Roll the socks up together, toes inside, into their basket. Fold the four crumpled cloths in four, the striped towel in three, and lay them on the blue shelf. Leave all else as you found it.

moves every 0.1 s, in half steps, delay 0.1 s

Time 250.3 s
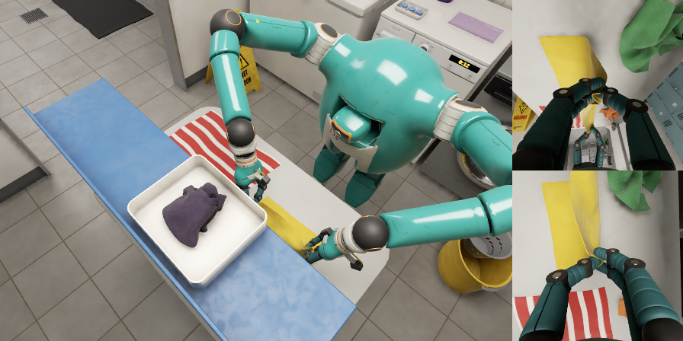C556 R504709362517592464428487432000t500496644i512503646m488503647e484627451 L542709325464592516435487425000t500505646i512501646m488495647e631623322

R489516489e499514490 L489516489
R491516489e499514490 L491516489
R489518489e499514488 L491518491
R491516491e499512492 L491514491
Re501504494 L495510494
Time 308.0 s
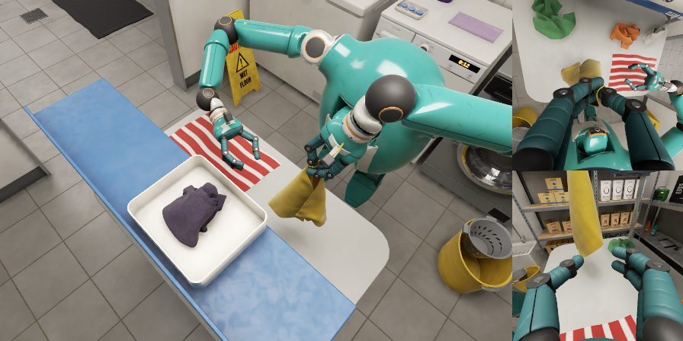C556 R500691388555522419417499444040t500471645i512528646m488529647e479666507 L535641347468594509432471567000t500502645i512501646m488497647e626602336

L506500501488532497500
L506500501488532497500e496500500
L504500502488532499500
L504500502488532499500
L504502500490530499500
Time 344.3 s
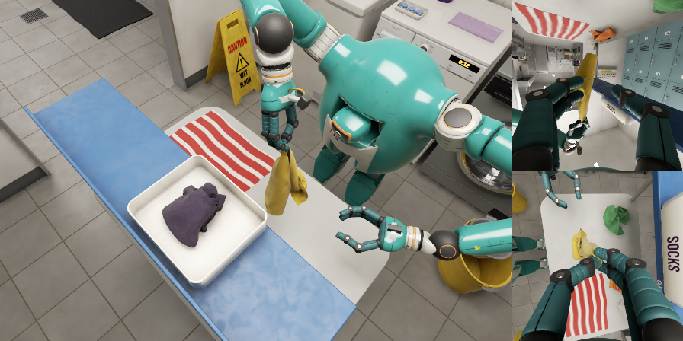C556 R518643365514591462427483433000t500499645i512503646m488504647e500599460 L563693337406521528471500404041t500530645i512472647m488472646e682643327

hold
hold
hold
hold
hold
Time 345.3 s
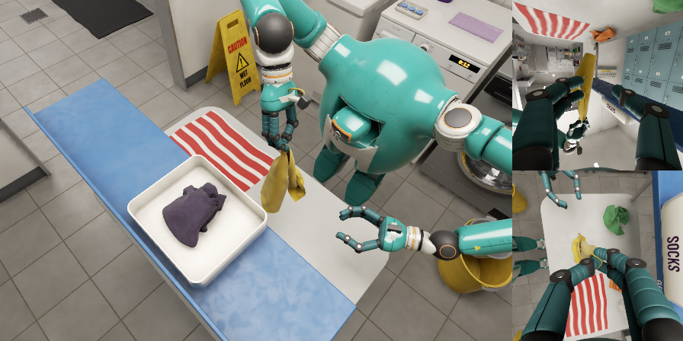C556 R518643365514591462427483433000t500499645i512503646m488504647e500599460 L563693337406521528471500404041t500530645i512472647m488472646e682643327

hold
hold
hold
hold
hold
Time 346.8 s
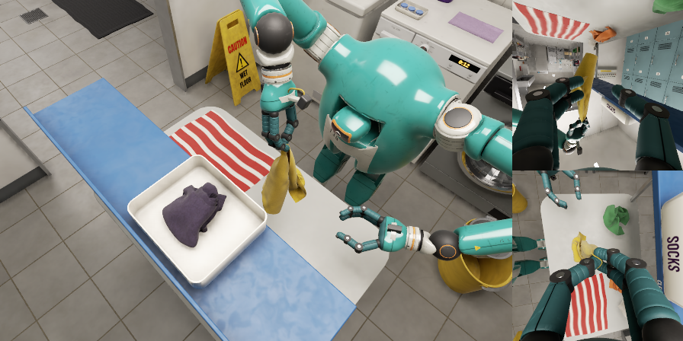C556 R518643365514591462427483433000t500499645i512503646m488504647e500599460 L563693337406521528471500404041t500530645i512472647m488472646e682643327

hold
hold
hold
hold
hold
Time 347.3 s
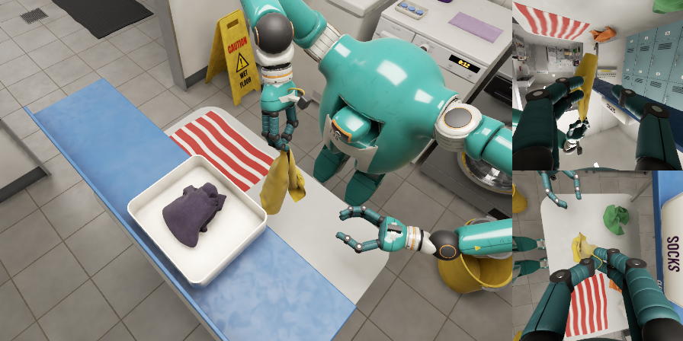C556 R518643365514591462427483433000t500499645i512503646m488504647e500599460 L563693337406521528471500404041t500530645i512472647m488472646e682643327

hold
hold
hold
hold
hold
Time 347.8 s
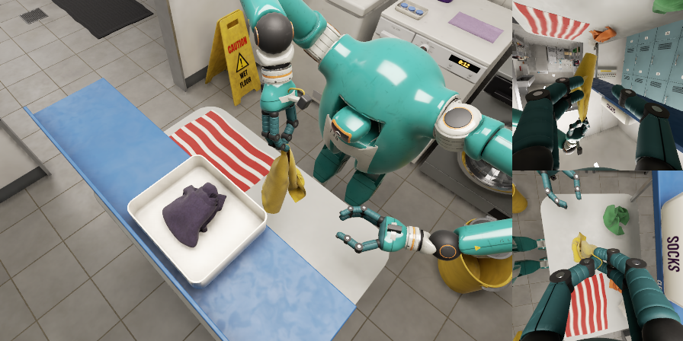C556 R518643365514591462427483433000t500499645i512503646m488504647e500599460 L563693337406521528471500404041t500530645i512472647m488472646e682643327

hold
hold
hold
hold
hold
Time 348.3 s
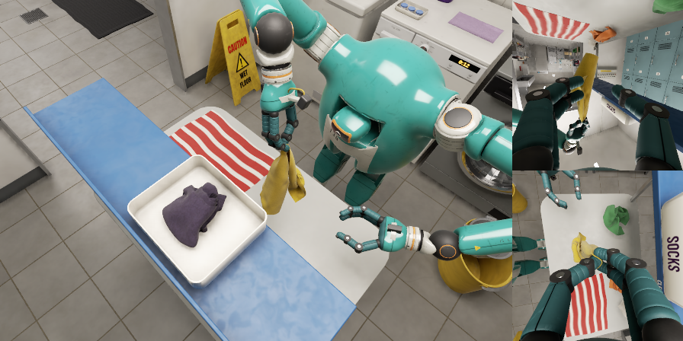C556 R518643365514591462427483433000t500499645i512503646m488504647e500599460 L563693337406521528471500404041t500530645i512472647m488472646e682643327

hold
R500456500
R502436500e507496489
R502534500
R496634498
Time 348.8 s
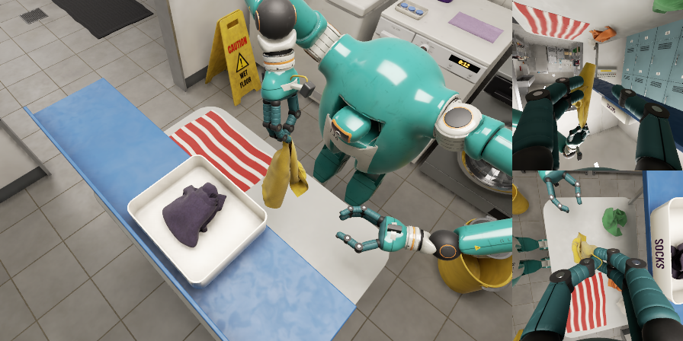C556 R519635365514591461427482434000t500499645i512503646m488504647e501598459 L563693337406521528471500404041t500530645i512472647m488472646e682643327

R494536499e488512503 L498504498
R500374500e535466492
R508428503e520478500
R504612502e472528505
R492598499
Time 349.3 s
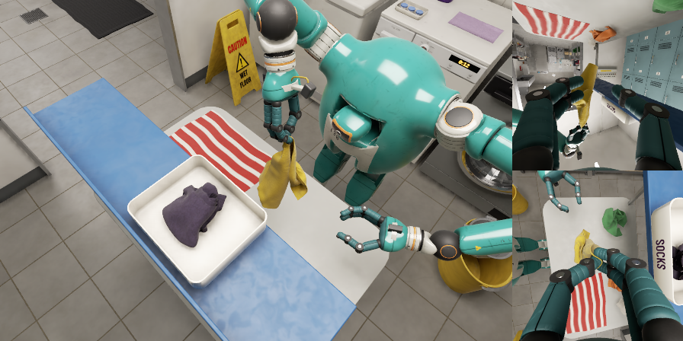C556 R519640365513591461427482433000t500499645i512503646m488504647e500599459 L564693337406521528471500404041t500530645i512472647m488472646e682643327

R494430501
R504382504
R511492505e504494502
R500560498e488512501
R494538497e492508503
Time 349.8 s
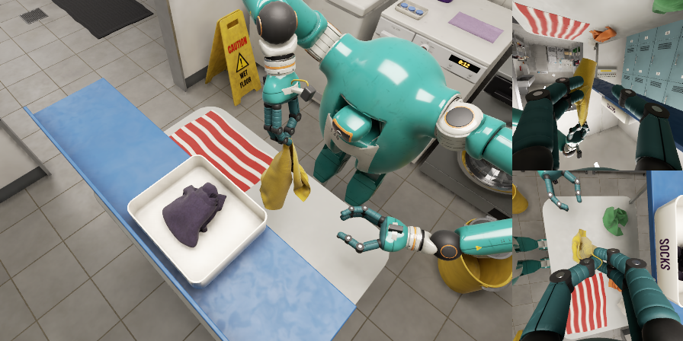C556 R519640365514591462427483433000t500499645i512503646m488504647e499600459 L564693337406521528471500404041t500530645i512472647m488472646e682643327

R496510500e498502502
hold
hold
hold
R498502498
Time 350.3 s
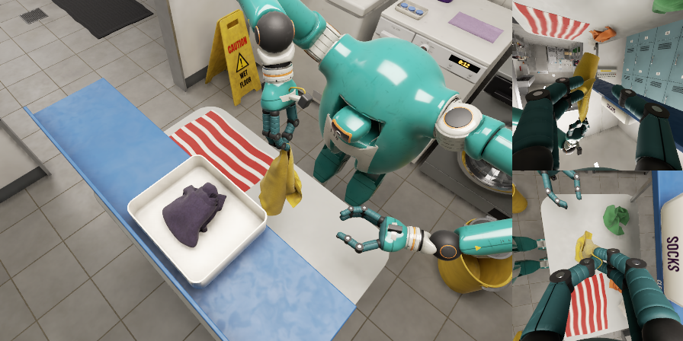C556 R519642365514591462427483433000t500499645i512503646m488504647e499601460 L563693337406521528471500404041t500530645i512472647m488472646e682643327

hold
hold
hold
hold
hold
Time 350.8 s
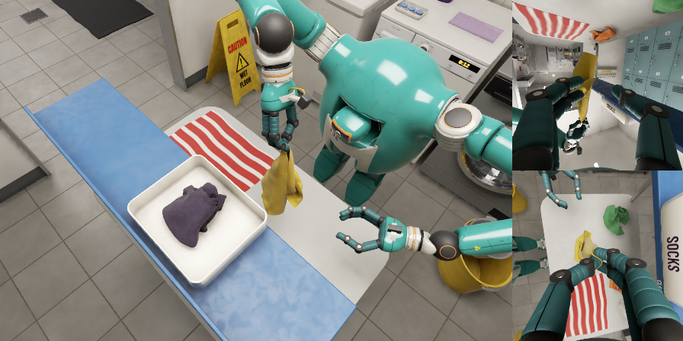C556 R518643365514591462427483433000t500499645i512503646m488504647e499601460 L563693337406521528471500404041t500530645i512472647m488472646e682643327

hold
hold
hold
hold
hold
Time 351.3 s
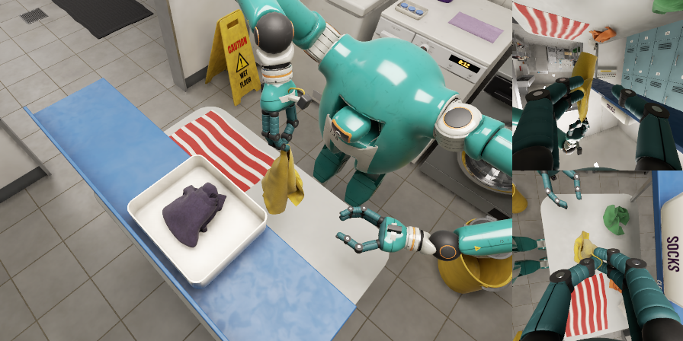C556 R518643365514591462427483433000t500499645i512503646m488504647e499601460 L563693337406521528471500404041t500530645i512472647m488472646e682643327

hold
hold
hold
hold
hold
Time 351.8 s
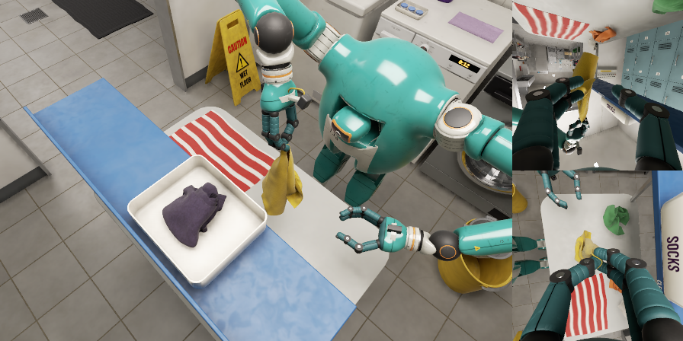C556 R518643365514591462427483433000t500499645i512503646m488504647e499601460 L563693337406521528471500404041t500530645i512472647m488472646e682643327

hold
hold
hold
hold
hold
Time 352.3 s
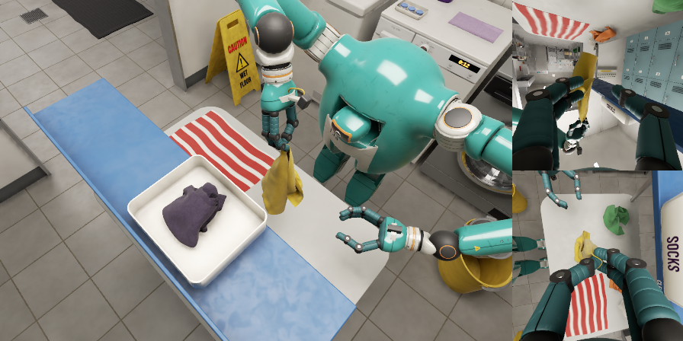C556 R518643365514591462427483433000t500499645i512503646m488504647e499601460 L563693337406521528471500404041t500529645i512472647m488472646e682643327

hold
hold
L492494501496504502500t500498500i500503500m500502500
L482488502490508505500t500495500i500505500m500505500
L478484502487512506500
L476484503487512506500t500496499i500503499
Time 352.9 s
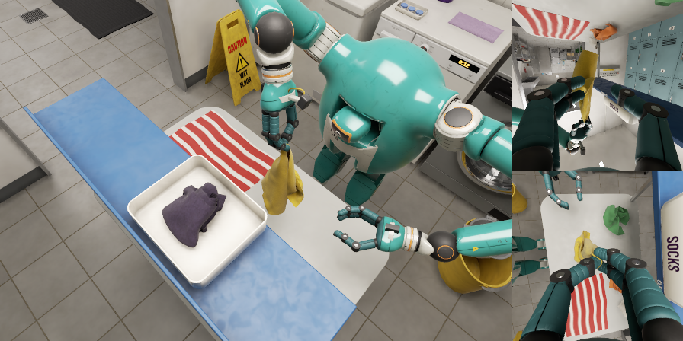C556 R518643365514591462427483433000t500499645i512503646m488504647e499601460 L561692337407520531467495406035t500527645i512475647m488474646e680644326

L472484503485514508500t500488497i500509498m500509498
L470486505483516508500t500497499i500503499m500502499
L467486508481516508500t500492498i500506499m500506499
L465486510479518508500t500505502i500496501m500497501
L461488512477520511500
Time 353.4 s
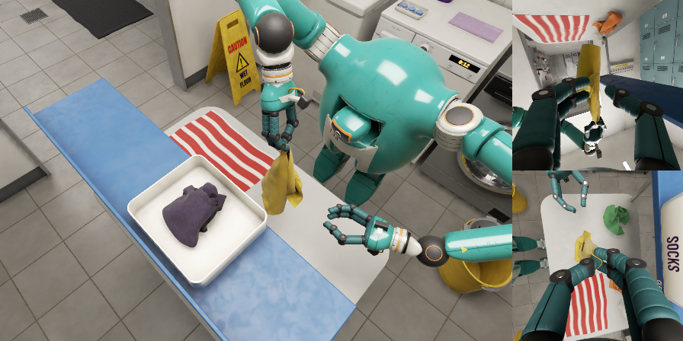C556 R518643365514591462427483433000t500499645i512503646m488504647e499601460 L553688339411519541455478414020t500518644i512481645m488481645e673645322

L459490513477520511500t500506502m500496501
L459492515477520511500e448502482
L460494517477518511500e452498485
L462496520479518510500
L464498520483516508500
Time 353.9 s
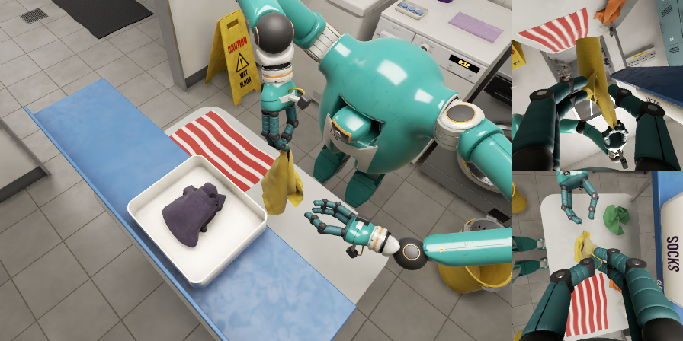C556 R518643365514591462427483433000t500499645i512503646m488504647e499601460 L543685343417521552444458429029t500524646i512477646m488477646e661646318

L466504520
L468504520
L472506517500500500500
L476508517
L478508517
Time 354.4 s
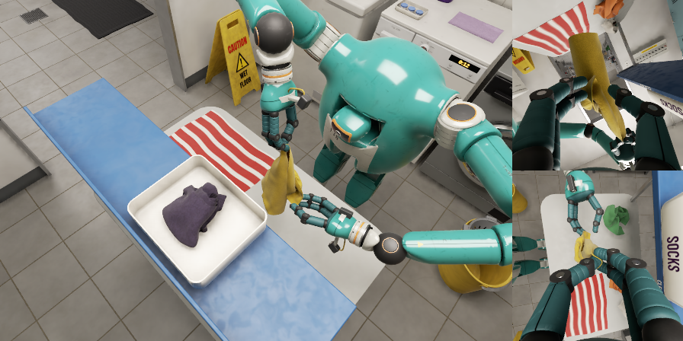C556 R518643365514591462427483433000t500499645i512503646m488504647e499600460 L534686348421522557441450436030t500524646i512477646m488477646e651648315

L480508516
L487506509
hold
hold
hold
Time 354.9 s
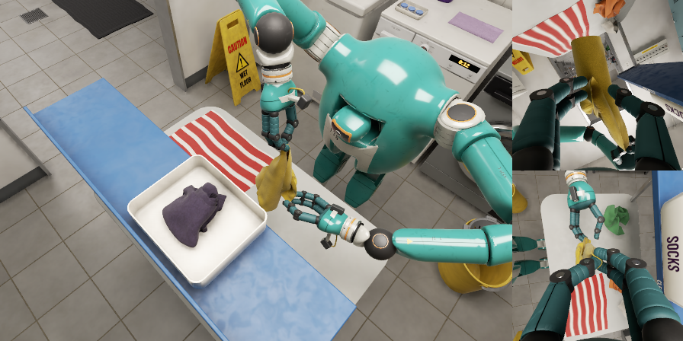C556 R518643365514591462427483433000t500499645i512503646m488504647e499600460 L530688351420522557441450436030t500524646i512477646m488477646e647650315

hold
Lt500495500i500504500m500504500
hold
Lt500495500i500504500m500505500
Lt500495500i500504500m500505500
